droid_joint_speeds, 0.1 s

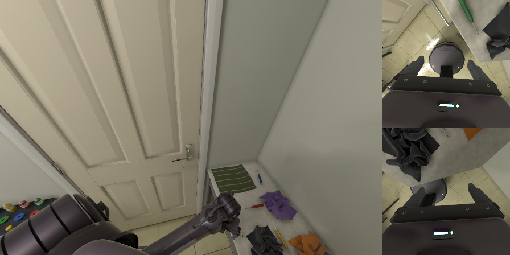R joints -19 -3 10 113 3 -94 -13, 345 -278 905, 0 0 -100, 0 -100 0, 110. L joints -4 3 -32 104 2 -99 30, 372 41 929, 0 0 -100, 0 -100 0, 110. Torso joints 900. Base. Head 32 36. Camera 127 45 1628, 69 43 -58, 52 -85 0

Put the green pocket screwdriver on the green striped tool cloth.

[0.01, 0.00, 0.01, -0.01, 0.00, 0.00, -0.01, 0.00, 0.01, 0.00, -0.01, -0.01, 0.00, 0.00, 0.00, 0.00, 0.000, 0.127, 0.184, -0.63, 0.00, 0.00]
